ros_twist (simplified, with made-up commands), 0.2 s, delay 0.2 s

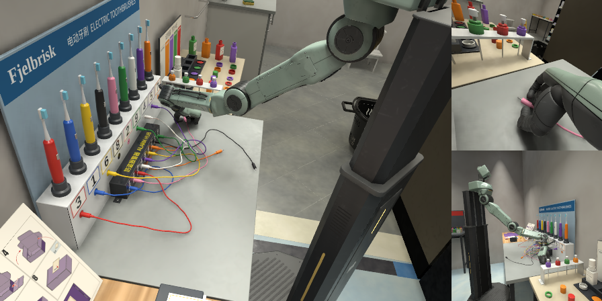R 739 19 -3, 36 -8 -93, -22 -98 0, 11, tips 22 35 128, 23 78 130, 8 52 90, -13 49 80. Base. Camera -314 815 844, 55 -58 -60, -66 -75 11

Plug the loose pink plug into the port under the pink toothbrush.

twist: {linear: {x: 0.000, y: 0.000, z: 0.000}, angular: {x: 0.00, y: 0.00, z: 0.00}}
gripper: {position: 0.004}
thumb: {thumb_x: 0.000, thumb_y: 0.008, thumb_z: 0.000}
index: {index_x: 0.003, index_y: -0.017, index_z: -0.004}
middle: {middle_x: 0.000, middle_y: 0.000, middle_z: 0.000}
ring: {ring_x: 0.000, ring_y: 0.000, ring_z: 0.000}
cmd_vel: {linear: {x: 0.000, y: 0.000}, angular: {z: 0.00}}
